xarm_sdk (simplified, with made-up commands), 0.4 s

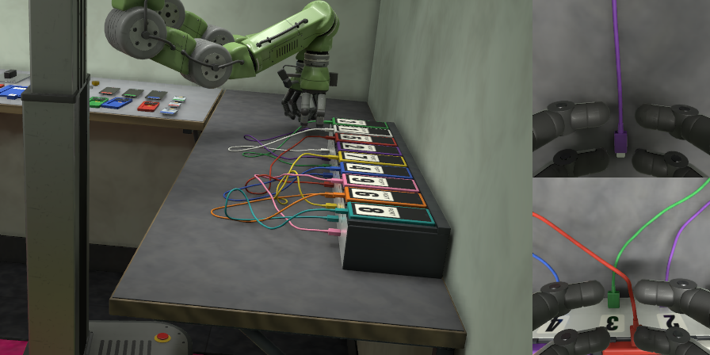R 483 -25 120, 2 -2 -100, 18 98 -2, 18, tips 18 -18 131, 18 16 130, -18 16 130, -18 -16 130. L 533 381 36, 0 0 -100, -63 78 0, 16, tips 18 16 130, 18 -16 131, -18 -16 131, -18 16 131. Base. Camera 144 -1639 523, 14 94 -31, 99 -12 8
right.set_servo_cartesian([482.9, -25.0, 120.2, -178.9, 1.3, 169.7])
right.set_gripper_position(124)
right.move_thumb(18.4, -18.1, 130.7)
right.move_index(18.4, 16.3, 130.4)
right.move_middle(-18.4, 16.2, 130.2)
right.move_ring(-18.4, -16.0, 130.3)
left.set_servo_cartesian([533.4, 381.3, 35.8, 180.0, 0.0, -141.1])
left.set_gripper_position(106)
left.move_thumb(18.1, 16.2, 130.2)
left.move_index(18.4, -15.5, 130.9)
left.move_middle(-18.4, -15.7, 130.9)
left.move_ring(-18.4, 15.9, 130.9)
base.move(0.0, 0.0, 0.0)

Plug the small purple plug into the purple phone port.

right.set_servo_cartesian([464.1, -115.0, 127.7, -176.4, 1.9, 169.8])
right.set_gripper_position(105)
right.move_thumb(18.4, -16.6, 130.7)
right.move_index(18.4, 15.2, 130.4)
right.move_middle(-18.4, 15.2, 130.3)
right.move_ring(-18.4, -16.8, 130.4)
left.set_servo_cartesian([533.7, 380.8, 36.1, 180.0, 0.1, -141.2])
left.move_thumb(18.2, 16.4, 130.3)
left.move_index(18.4, -15.4, 131.0)
left.move_middle(-18.4, -15.6, 130.9)
left.move_ring(-18.4, 16.2, 130.6)
base.move(-0.2, 0.0, 0.0)
